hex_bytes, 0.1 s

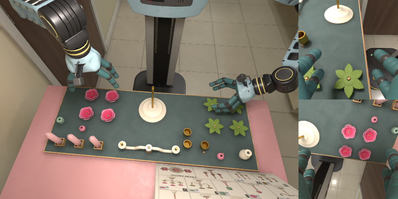R -172 452 314, 0 100 0, -100 0 -9, 112, tips 19 -66 131, 19 66 131, -19 66 131, -19 -66 131. L 254 604 345, -79 61 7, 9 0 100, 81, tips 19 48 131, 19 -49 132, -19 -49 132, -19 49 132. Base. Camera 696, -1 87 48, 100 1 0

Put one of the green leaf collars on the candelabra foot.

8008008008008008000008008008008008008008008008008008008007F28007FD80080080055D8008567F48007AE8018007AE801800852801800800800
